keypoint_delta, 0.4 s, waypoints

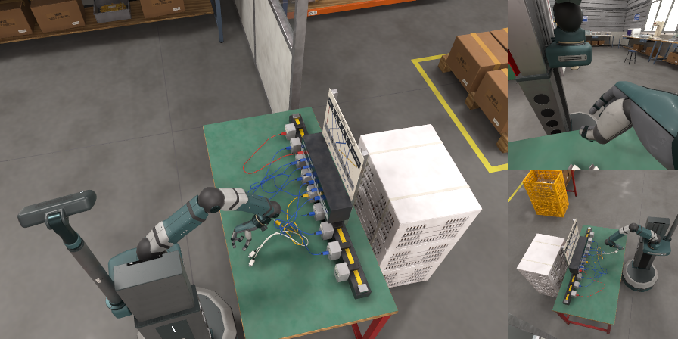R -103 1757 892, -19 76 -62, -96 0 29, 17, tips 15 24 124, 15 69 126, 7 44 74. Base. Camera 1874, -2 80 60, 100 2 0

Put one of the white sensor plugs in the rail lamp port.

R578536524491498500500498499t500500501i500500500m500500500 B500500500
